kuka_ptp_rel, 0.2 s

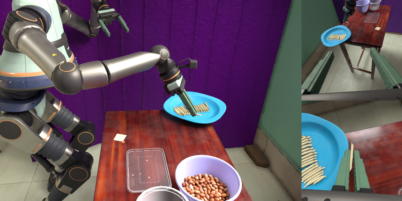R joints 61 53 -59 85 -131 72 51, 604 -390 75, 52 -18 -83, -36 -93 -3, 7. L joints 42 44 -27 142 -107 68 5, 359 35 254, 38 -81 -45, -92 -38 -9, 80. Torso joints 260. Camera 351 -1101 516, 13 87 -48, 99 -13 2

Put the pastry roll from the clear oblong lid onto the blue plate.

R: PTP_REL {A1 0.72, A2 -1.93, A3 -0.27, A4 -2.98, A5 2.69, A6 -3.55, A7 -8.81}
R: GRIP(8.3)
